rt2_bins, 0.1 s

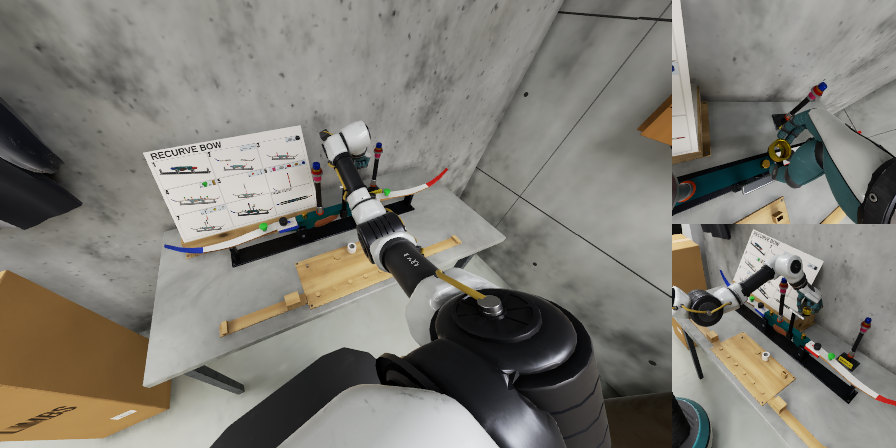R 617 -502 262, 5 7 -100, 60 -80 -3, 40, tips 15 19 124, 24 75 125, 7 74 125, -10 40 61, -22 39 56. Base. Head -34 47. Camera 59 -50 756, 56 -38 -73, -57 -82 0

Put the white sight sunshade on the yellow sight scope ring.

0 122 123 133 128 128 128 138 128 128 128 128 128 128 128 128 128 128 128 128 128 128 128 128 128 128 128 128
